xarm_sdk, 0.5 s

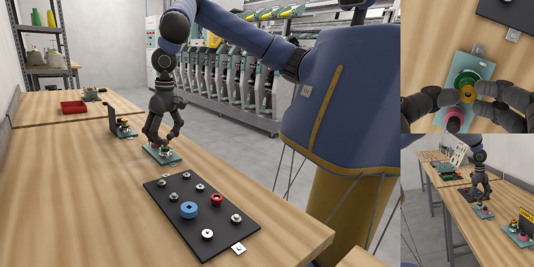R 696 -45 66, 0 -1 -100, 81 59 -1, 16, tips 0 -21 159, 15 19 160, -15 18 160. Camera 770 657 365, -25 -90 -36, -97 25 5
arm.set_servo_cartesian([695.8, -45.3, 65.6, -179.6, 0.4, 126.2])
arm.set_gripper_position(91)
arm.move_thumb(0.0, -20.7, 158.5)
arm.move_index(15.2, 18.8, 160.4)
arm.move_middle(-15.2, 17.6, 160.5)

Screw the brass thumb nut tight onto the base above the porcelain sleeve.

arm.set_servo_cartesian([695.1, -44.9, 63.9, -179.7, -0.1, 175.3])
arm.set_gripper_position(140)
arm.move_thumb(0.0, -25.0, 158.5)
arm.move_index(15.2, 22.9, 160.4)
arm.move_middle(-15.2, 21.7, 160.5)
